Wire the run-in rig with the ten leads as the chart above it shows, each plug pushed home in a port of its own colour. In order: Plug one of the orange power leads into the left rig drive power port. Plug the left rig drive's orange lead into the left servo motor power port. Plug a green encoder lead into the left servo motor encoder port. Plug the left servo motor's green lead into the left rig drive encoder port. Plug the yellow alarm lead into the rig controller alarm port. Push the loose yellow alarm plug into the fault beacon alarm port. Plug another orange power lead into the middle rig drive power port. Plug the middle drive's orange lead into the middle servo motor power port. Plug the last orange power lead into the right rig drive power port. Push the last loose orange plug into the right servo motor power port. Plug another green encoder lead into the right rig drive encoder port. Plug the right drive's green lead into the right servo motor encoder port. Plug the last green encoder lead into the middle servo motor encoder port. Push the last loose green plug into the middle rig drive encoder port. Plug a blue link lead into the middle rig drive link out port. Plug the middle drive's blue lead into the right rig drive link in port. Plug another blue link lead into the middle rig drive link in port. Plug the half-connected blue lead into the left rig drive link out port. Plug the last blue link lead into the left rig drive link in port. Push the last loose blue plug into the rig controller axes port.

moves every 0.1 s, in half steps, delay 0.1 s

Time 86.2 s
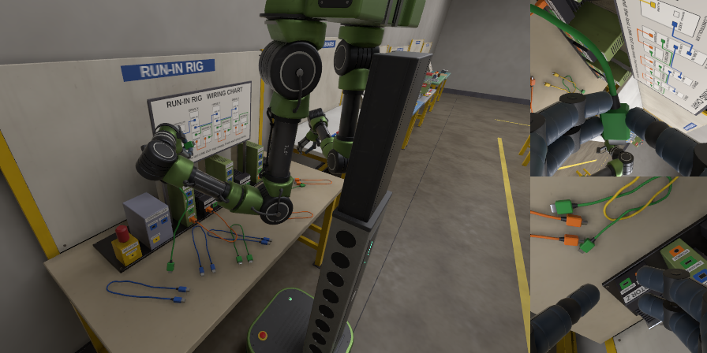C530 R561649582463591518415474455028t500477646i512522647m488522647e583613481 L439581444510547588480415548012t500514644i512487645m488482648e508614406

L502382496534522542500
L503408498527516533500
L503442498518510521500
hold
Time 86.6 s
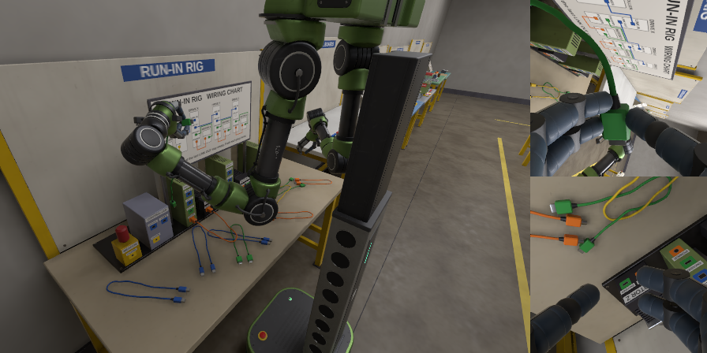C530 R561649582463591518415474455028t500477646i512522647m488522647e583613481 L439565444511535593502406535012t500514644i512487645m488482648e499613404

hold
hold
hold
L502498499
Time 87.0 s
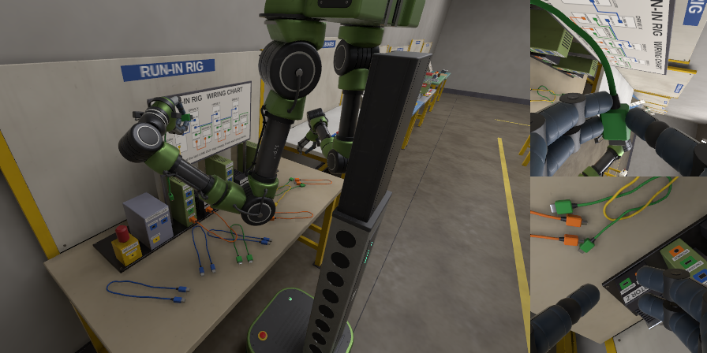C530 R561649582463591518415474455028t500477646i512522647m488522647e583613481 L439563444511534593504406533012t500514644i512487645m488482648e498613404

hold
hold
hold
hold
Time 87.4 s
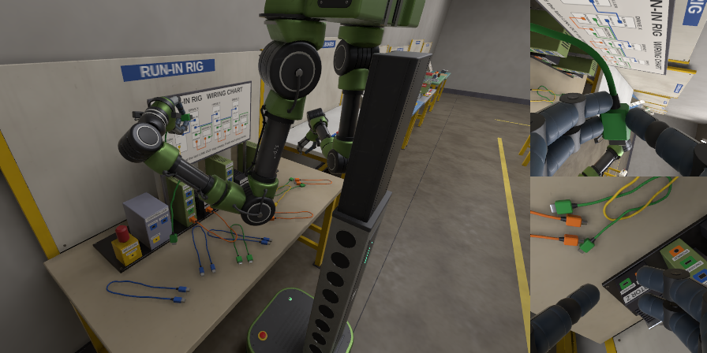C530 R561649582463591518415474455028t500477646i512522647m488522647e583613481 L438563444511534594504406533012t500514644i512487645m488482648e498613404

hold
hold
hold
hold
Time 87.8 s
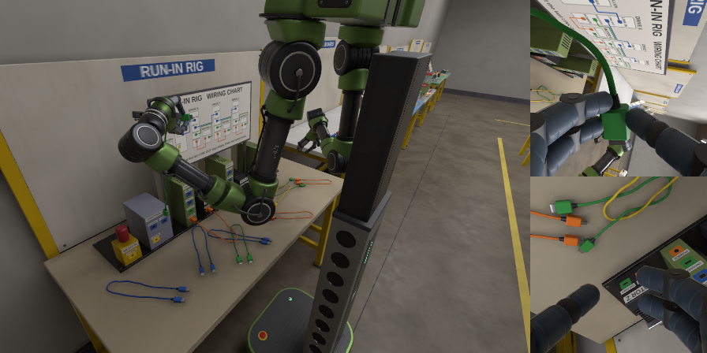C530 R561649582463591518415474455028t500477646i512522647m488522647e583613481 L438563444511534594504406533012t500514644i512487645m488482648e498613404

hold
hold
hold
hold
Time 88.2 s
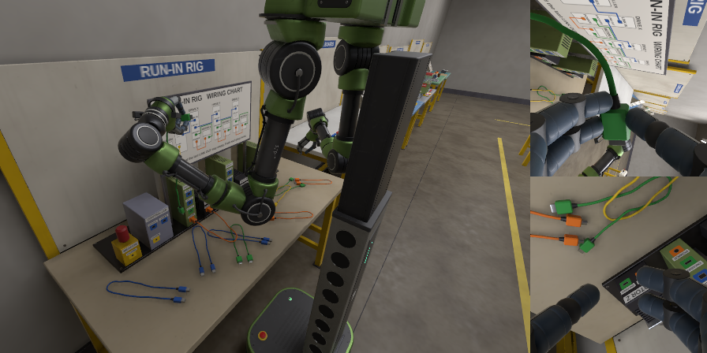C530 R561649582463591518415474455028t500477646i512522647m488522647e583613481 L438563444511534594504406533012t500514644i512487645m488482648e498613404

hold
hold
hold
hold
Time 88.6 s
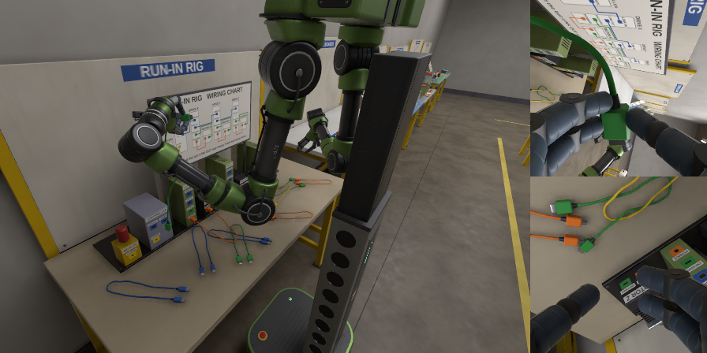C530 R561649582463591518415474455028t500477646i512522647m488522647e583613481 L438563444511534594504406533012t500514644i512487645m488482648e498613404

hold
hold
hold
hold
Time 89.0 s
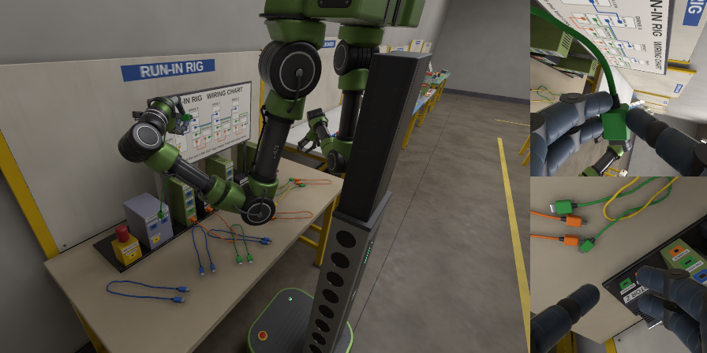C530 R561649582463591518415474455028t500477646i512522647m488522647e583613481 L438563444511534594504406533012t500514644i512487645m488482648e498613404

hold
hold
hold
hold
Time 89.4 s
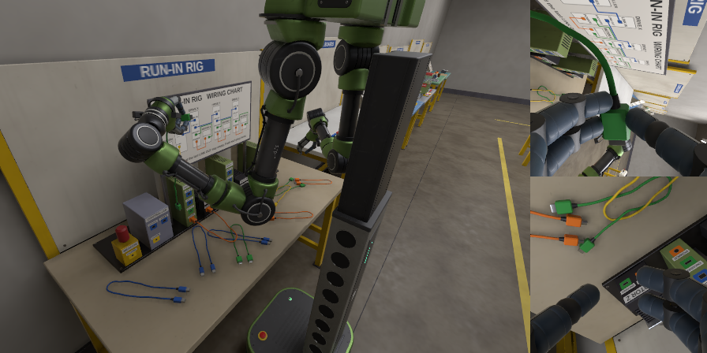C530 R561649582463591518415474455028t500477646i512522647m488522647e583613481 L438563444511534594504406533012t500514644i512487645m488482648e498613404

hold
hold
hold
hold
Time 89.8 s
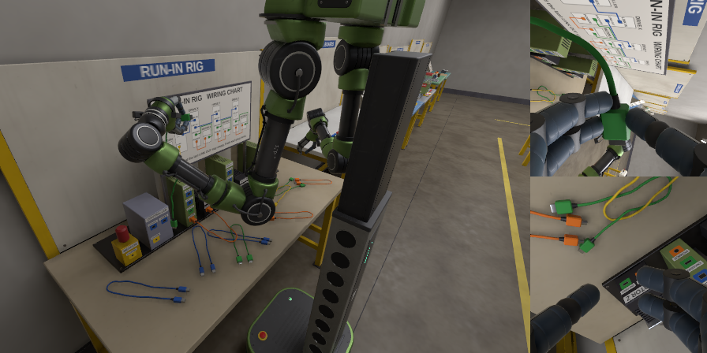C530 R561649582463591518415474455028t500477646i512522647m488522647e583613481 L438563444511534594504406533012t500514644i512487645m488482648e498613404

hold
hold
hold
hold
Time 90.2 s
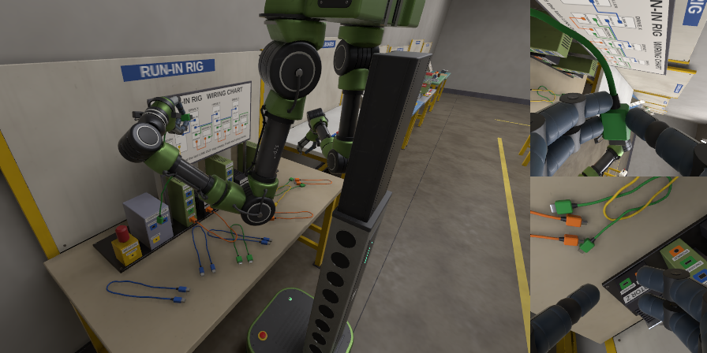C530 R561649582463591518415474455028t500477646i512522647m488522647e583613481 L438563444511534594504406533012t500514644i512487645m488482648e498613404

hold
hold
hold
hold
